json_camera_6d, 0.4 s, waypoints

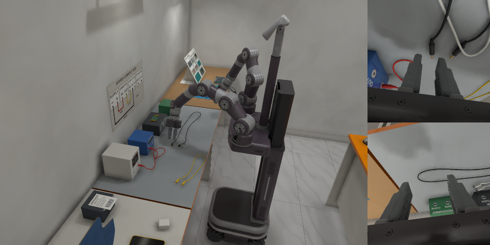R 253 -175 2125, -43 72 54, -25 48 -84, 60. L -80 102 1841, -13 98 15, 95 17 -27, 25. Base. Camera 1869, 2 -86 -50
{"right": {"position": [0.253, -0.175, 2.125], "rotation": [0.868, 0.497, 0.023, -0.253, 0.481, -0.839], "gripper": 0.060}, "left": {"position": [-0.080, 0.102, 1.841], "rotation": [0.287, -0.109, 0.952, 0.949, 0.168, -0.267], "gripper": 0.025}, "base": [0.000, 0.000, 0.000]}

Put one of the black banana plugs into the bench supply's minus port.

{"right": {"position": [0.253, -0.175, 2.124], "rotation": [0.867, 0.497, 0.023, -0.253, 0.481, -0.840], "gripper": 0.060}, "left": {"position": [-0.077, 0.139, 1.859], "rotation": [0.318, -0.107, 0.942, 0.937, 0.188, -0.295], "gripper": 0.025}, "base": [0.000, 0.000, 0.000]}
